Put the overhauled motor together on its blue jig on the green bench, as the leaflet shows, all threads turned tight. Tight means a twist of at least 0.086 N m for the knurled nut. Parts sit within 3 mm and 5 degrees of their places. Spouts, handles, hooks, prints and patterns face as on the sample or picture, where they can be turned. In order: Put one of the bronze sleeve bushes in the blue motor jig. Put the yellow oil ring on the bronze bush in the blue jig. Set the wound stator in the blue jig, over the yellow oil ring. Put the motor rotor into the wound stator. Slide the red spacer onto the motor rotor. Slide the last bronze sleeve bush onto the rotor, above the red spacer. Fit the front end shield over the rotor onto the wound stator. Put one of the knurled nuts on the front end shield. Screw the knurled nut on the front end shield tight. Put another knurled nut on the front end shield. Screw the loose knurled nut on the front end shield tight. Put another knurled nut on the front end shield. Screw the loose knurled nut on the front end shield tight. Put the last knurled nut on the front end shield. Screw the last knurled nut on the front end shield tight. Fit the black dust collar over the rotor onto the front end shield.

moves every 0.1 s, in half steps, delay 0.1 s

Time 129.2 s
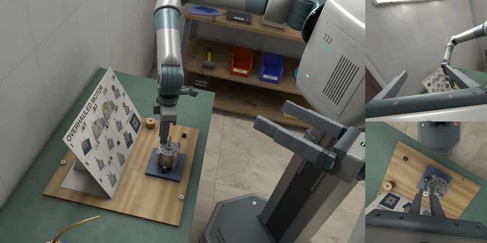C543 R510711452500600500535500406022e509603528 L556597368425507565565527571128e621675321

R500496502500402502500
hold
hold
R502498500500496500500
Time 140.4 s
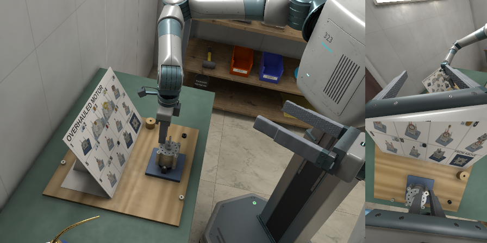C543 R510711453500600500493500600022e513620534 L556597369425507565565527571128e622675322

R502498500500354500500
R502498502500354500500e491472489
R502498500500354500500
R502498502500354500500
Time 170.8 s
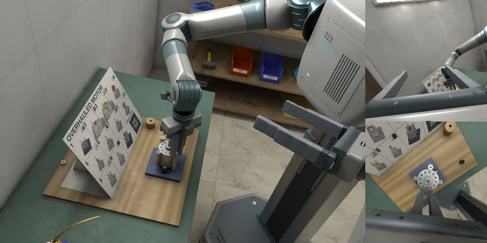C543 R522710435500600500582500557014e516638520 L556597368425507565565527571128e622675322

hold
R502500500500452500510
R502502500500406500508
R502504500500368500500
R502502502500356500500e483460494
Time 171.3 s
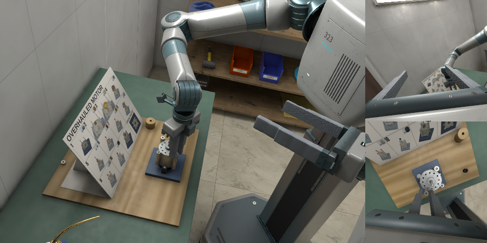C543 R522711435499600500551500586022e514635519 L556597368425507565565527571128e622675322

R502500502500352500500
R502498502500350500500
R502498502500350500500
R502498502500350500500e487460489
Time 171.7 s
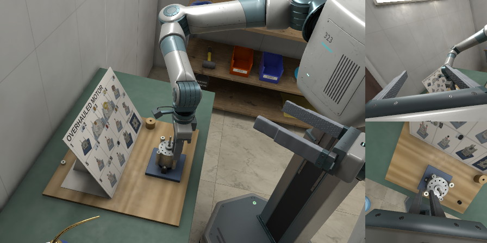C543 R522711435499600500467500594022e512629518 L556597368425507565565527571128e622675322

R502498502502350500500
R502498502500350500500
R502498500500350500500
R502498502500348500500e489460489
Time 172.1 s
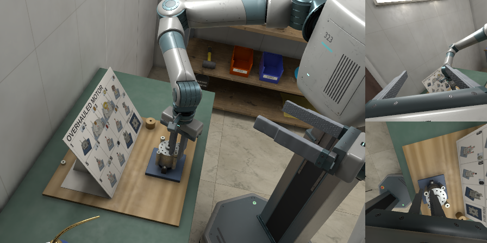C543 R522711435499600500406500535022e510622517 L556597368425507565565527571128e622675322

R502498502500348500500
R500498502502350500500
R502498502502350500500
R500498502500350500500
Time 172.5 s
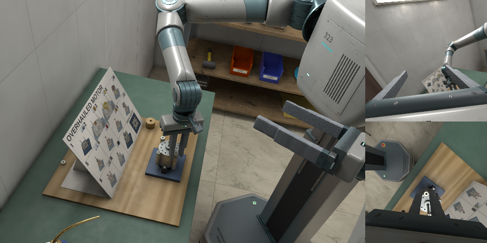C543 R522711435499600500414500449022e508616514 L556597368425507565565527571128e622675322

R502498502500350500500e493464485
R502498502500350500500
R502498502502350500500
R502498502502350500500
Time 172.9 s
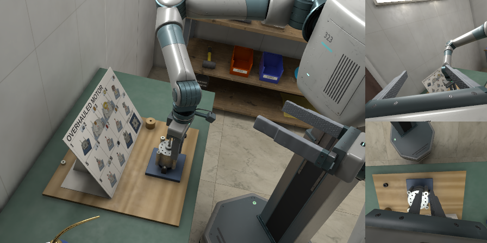C543 R522711435500600500485500401022e507610512 L556597369425507565565527571128e622675322

R500498500500350500500e494466482
R502498502500350500500
R500498502500352500500
R502498502500356500500
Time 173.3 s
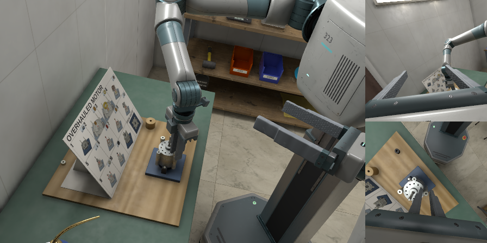C543 R522711435500600500566500425022e506605509 L556597368425507565565527572128e622675322

R502498502500394500500
R502498502500440500500
hold
hold
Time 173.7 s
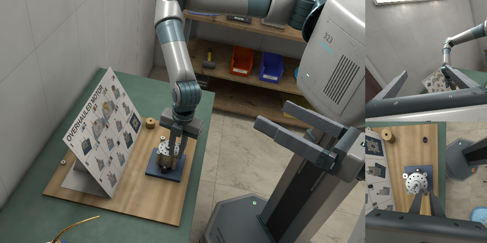C543 R522711435500600500593500464022e506602508 L556597368425507565565527571128e621675322

hold
hold
R502498502500546500489e500504500
R502498502500594500500
R502498502500632500500
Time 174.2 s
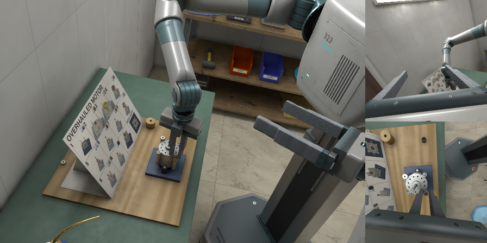C543 R522711435500600500583500445015e506603508 L556597368425507565565527571128e621675322

R502498502500644500500
R502498502500648500500
R502498502500650500500e505532512
R502498502500650500500
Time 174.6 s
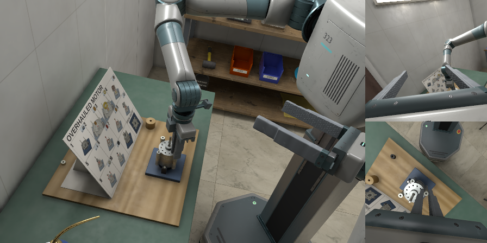C543 R522711435500600500513500401015e507609511 L556597368425507565565527571128e622675322

R502498502500650500500
R502498500498650500500e505530514
R502498500498650500500
R502498500498652500500
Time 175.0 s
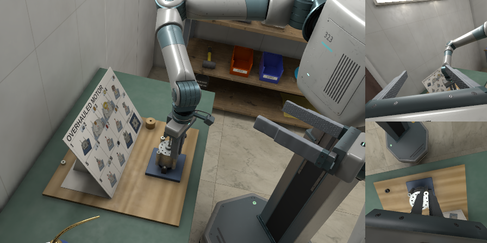C543 R522711435500600500432500427015e508614514 L556597369425507565565527571128e622675322

R502498500500652500500
R502498500498650500500
R502498500498650500500e509532509
R502498500498650500500
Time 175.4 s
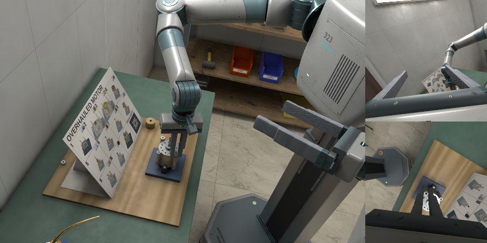C543 R522711435500600500400500507015e509620516 L556597369425507565565527571128e622675322

R502498500500650500500
R502498500500650500500
R502498500500650502500
R502498500500650502500e511534507
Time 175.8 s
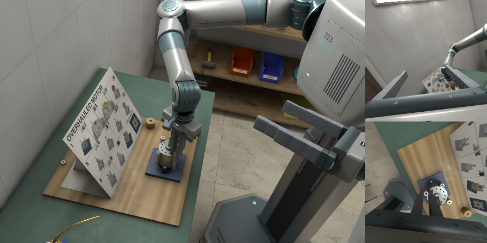C543 R522711435500600500442500581015e511627518 L556597369425507565565527571128e622675322

R502498500500650502500
R502498500498650500500
R502498500498652500500
R502498500500652500500e514538505
